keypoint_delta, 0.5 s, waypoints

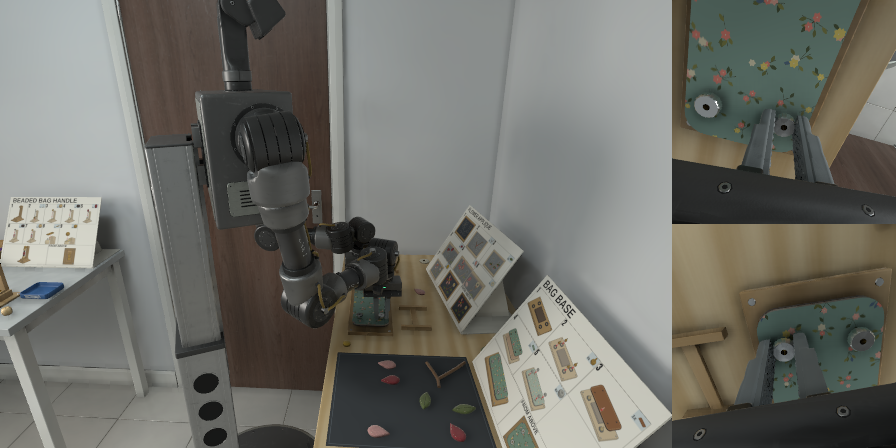R 123 670 1027, 0 100 0, -100 0 1, 19. L 72 669 1202, 0 100 0, -100 0 1, 18. Base. Camera 714, -1 34 94, 100 2 0

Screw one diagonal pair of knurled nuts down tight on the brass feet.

R501500500466500483531500520 L501500500531500520467500483 B500500500
